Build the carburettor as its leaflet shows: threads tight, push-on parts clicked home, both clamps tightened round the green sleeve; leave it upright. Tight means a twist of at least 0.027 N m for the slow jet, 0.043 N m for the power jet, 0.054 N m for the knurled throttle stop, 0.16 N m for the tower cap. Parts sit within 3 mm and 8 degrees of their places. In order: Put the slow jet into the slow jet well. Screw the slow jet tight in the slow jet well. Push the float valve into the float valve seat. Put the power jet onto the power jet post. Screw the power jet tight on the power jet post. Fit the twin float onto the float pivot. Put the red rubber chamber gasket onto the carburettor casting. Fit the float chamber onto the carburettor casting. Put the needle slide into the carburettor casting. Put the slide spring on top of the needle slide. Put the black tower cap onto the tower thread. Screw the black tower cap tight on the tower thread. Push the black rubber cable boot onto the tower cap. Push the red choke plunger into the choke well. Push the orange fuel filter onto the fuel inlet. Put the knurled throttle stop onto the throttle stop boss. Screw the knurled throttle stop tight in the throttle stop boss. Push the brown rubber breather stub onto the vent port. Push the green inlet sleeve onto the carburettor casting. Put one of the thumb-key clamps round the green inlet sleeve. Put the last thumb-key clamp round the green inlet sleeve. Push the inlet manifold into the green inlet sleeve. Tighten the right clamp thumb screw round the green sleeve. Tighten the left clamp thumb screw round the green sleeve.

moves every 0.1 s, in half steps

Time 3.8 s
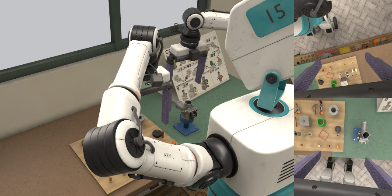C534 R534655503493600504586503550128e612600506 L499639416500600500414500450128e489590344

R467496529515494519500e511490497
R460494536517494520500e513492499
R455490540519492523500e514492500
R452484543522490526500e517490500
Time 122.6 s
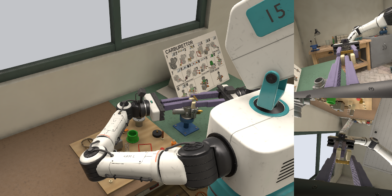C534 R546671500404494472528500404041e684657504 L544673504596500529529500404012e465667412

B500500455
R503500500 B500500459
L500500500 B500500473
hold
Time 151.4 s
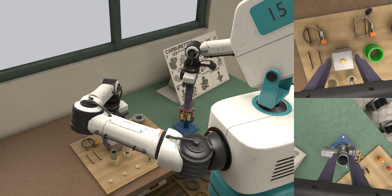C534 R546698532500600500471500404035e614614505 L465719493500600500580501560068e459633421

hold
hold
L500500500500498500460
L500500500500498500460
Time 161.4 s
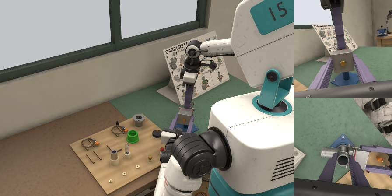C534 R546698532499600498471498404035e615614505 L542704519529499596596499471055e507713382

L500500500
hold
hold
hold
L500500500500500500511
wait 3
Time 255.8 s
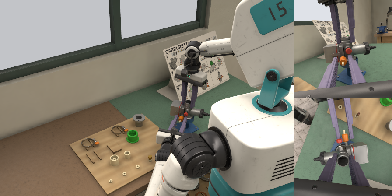C534 R546698531500600500420500559034e613612503 L538708522530502595595500470032e500711385

hold
L499500499
L495500483
L489500463
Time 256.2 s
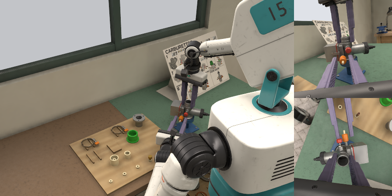C534 R546698531500600500420500559034e613612503 L538708519530502595595500470032e499710383

L481500449493500501500e495490446
L474502444482500504497e501488443
R500500503500500500500 L466500450467500506500e499488459
R500500503499496501500 L453498459456500509500
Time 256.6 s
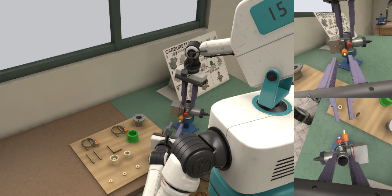C534 R546698532500600500419500559034e613612503 L531708507530521593595497470029e498708372

R501498501500480500500 L445496466449500510500
R500498503500460500500 L441494471447498512500
R500496503500440500500 L444492471447496512500
R499496501501424501500 L447490468447496512500
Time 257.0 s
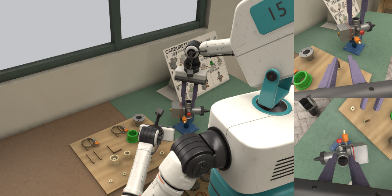C534 R546698532500600499404500526034e614614504 L519706500525557578596494473029e487703380

R500496500501416501500 L450488465449496513500
R500496500501414501500 L454490461447496515500
R499496501501414501500 L458492454446496513500
R500496500500414500500 L466494450446496513500e456442584
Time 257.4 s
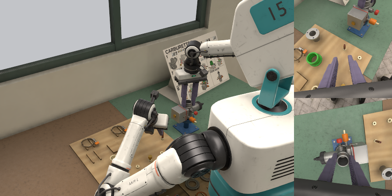C534 R546698532500600500408500461034e615616506 L510705491517584551597494479029e475693399

R500496500500414500500 L470500446447496515500e456432573
R500496503500416500500 L474504444447496515500e462430561
R500496500500416500500 L481516446450496515500e475440552
R500496500501414501500 L487528452453494515500e485452545
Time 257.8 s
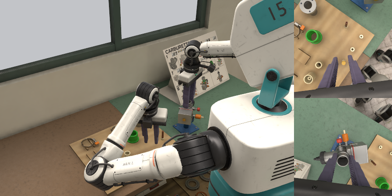C534 R546698532500600500451500413034e616619507 L505707479505599516599497484029e467679412

R500498500501414501500 L492534466463496511500e492466532
R501498501500414500500 L496534482476498507500e495478518
R501498501500414500500 L499522493e497490508
R500496500501414501500 L500508497497500500500e499496501
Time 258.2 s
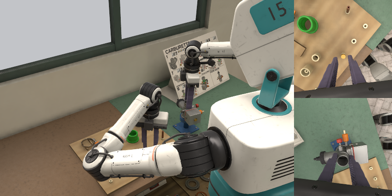C534 R546698532500600499515499401034e617621508 L504713475501600500599500486029e466674417

R501496501501414501500 L501500499500500500500
R500498500501416499500 L500500500
R499502501501430499500
R499500501500448500500
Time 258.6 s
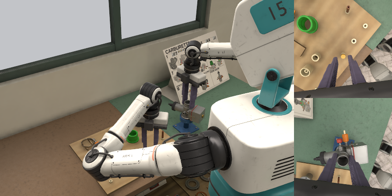C534 R546698532500600499566499425034e617623509 L504713475500600500599500486029e465674417

R500500500501470501500
hold
hold
hold
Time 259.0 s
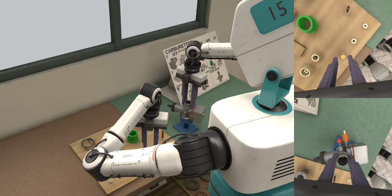C534 R546698532500600500573500431034e618623509 L504713475500600500599500486029e465674417

L501516499e496494496
L501532499499498501500e490490490
L499536499e489488488
L500536500e489488488
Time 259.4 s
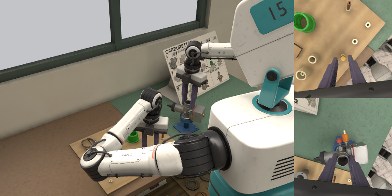C534 R546698532500600500572500431034e618623509 L504720475500600499599500487029e464672415

L500530500e490490490
L500520500e493492493
L500510500
hold
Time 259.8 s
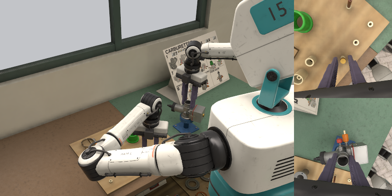C534 R546698532500600500572500431034e618624509 L504724475500600499599500487029e463671414

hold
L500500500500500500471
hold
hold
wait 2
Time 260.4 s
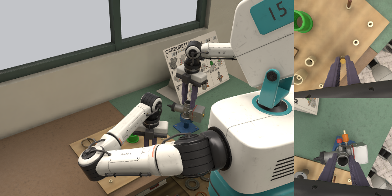C534 R546698532500600500572500431034e618624509 L504724475500600499599500487015e463671414

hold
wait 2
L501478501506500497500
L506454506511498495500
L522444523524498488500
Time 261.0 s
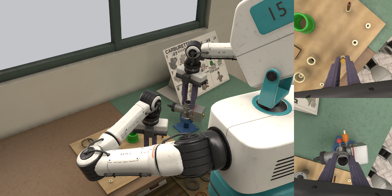C534 R546698532500600500572500431034e618624509 L505719475502600504599499487015e462669413

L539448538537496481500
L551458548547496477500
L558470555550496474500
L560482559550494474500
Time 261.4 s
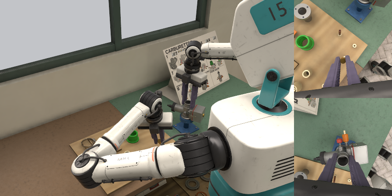C534 R546698532500600500572500431034e618624509 L513710484514594532599489488015e460669404

L558488558551494473500
L553492555551496473500
L547494552551498473500
L541496549551496473500
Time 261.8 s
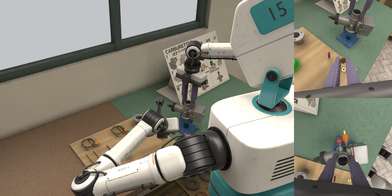C534 R546698532500600500572500431034e618624509 L527707498531567567595473483015e462676393

L537496547551496473500
L532498544551498473500
L527498543550498471500e562576460
L526498547549498473500e574582479
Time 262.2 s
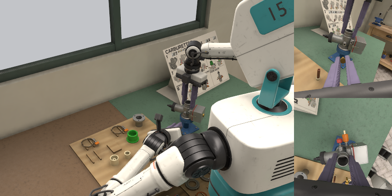C534 R546698532500600500572500431034e618624509 L534706507540535585589463473015e471689383

L522498551546498475500e568570504
L519496548533498482500
L515496541519498488500
L509498524509498495500
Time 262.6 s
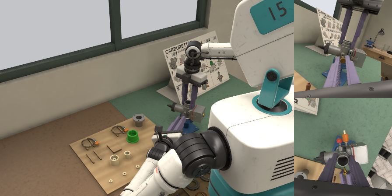C534 R546698532500600500572500431034e618623509 L539705518542500591582458462015e482700388

hold
L500500500500500500500
hold
L500500500
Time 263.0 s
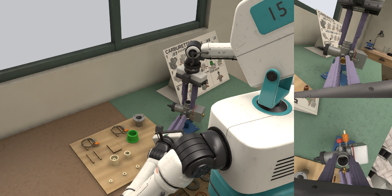C534 R546698532500600500572500431034e618624509 L539705519542499591582458462015e483701389

hold
L500498503500504500500
L499498504499506501500
L500502506
